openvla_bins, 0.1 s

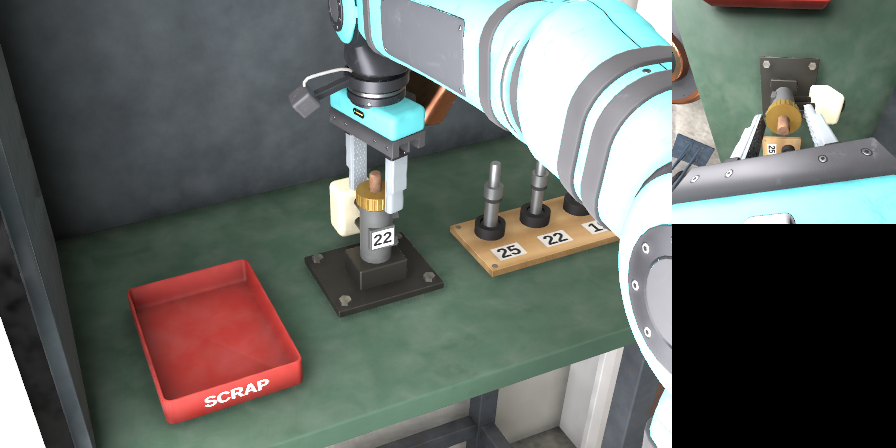R 46 -40 943, 2 82 57, -61 -44 66, 55. Camera 1453, -3 -83 -56

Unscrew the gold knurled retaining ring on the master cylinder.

128 128 128 128 162 152 128
